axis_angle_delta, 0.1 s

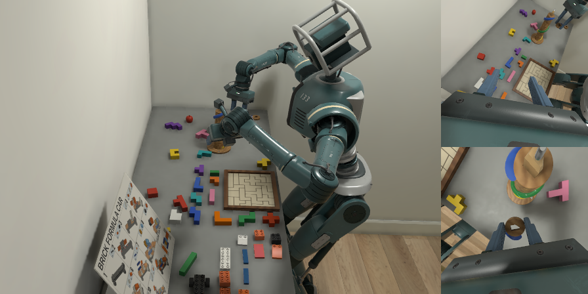R 341 -280 140, 10 14 -98, 82 -57 0, 39. L 419 235 306, 24 -66 -71, -94 -34 0, 62. Base. Camera 425 1712 1135, -1 -87 -50, -100 -1 3

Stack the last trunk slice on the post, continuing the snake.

right position: 0.6 0.7 2.3; rotation: 0.00 0.00 -1.00 9.0; gripper: 2.9
left position: 0.0 0.0 0.0
